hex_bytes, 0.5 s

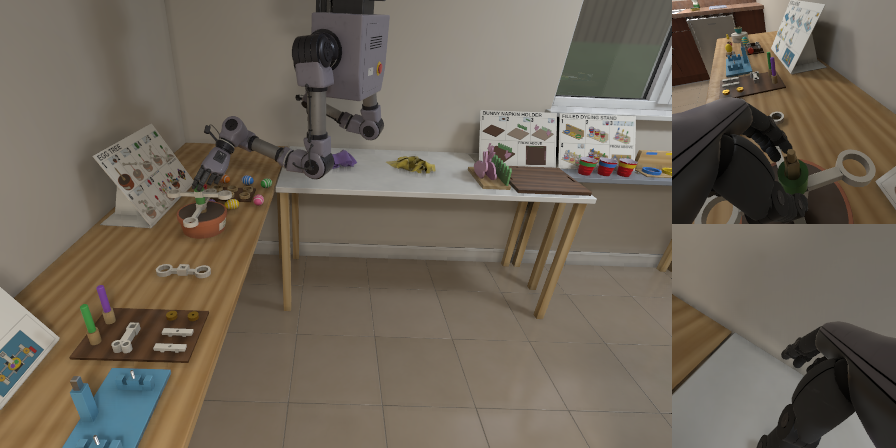R -110 526 1998, -9 99 9, 1 -9 100, 96, tips 15 -12 123, 26 105 124, 5 106 125, -16 106 122, -40 102 103. L -448 553 1262, -51 86 2, 0 -3 100, 45, tips 15 -16 124, 23 -77 126, 5 -77 125, -11 -40 66, -27 -38 59. Base. Camera 733, 2 48 88, 100 -4 0

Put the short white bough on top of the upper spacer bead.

8008008008008008000008008008008008008008008008008008008008008008007217D35ED7A183C9538488008008007FF7EE8008007F27FF800800800800800800800800800
